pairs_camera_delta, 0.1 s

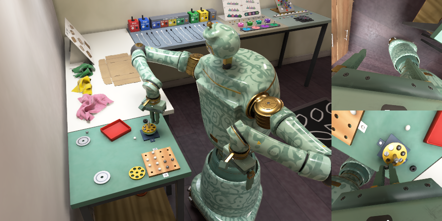R -53 53 1360, 4 81 59, -92 -20 34, 13. L 262 238 995, 11 77 62, -50 -50 71, 110. Base. Camera 924, -4 -81 -59

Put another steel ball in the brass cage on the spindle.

R: position x=-32 y=-9 z=+17 rotation rx=+0.5 ry=+0.3 rz=+0.3 grip=-2 | L: position x=+0 y=+0 z=+0 rotation rx=-0.1 ry=+0.0 rz=+0.0 | base forward=+0 left=+0 turn_left=+0.0
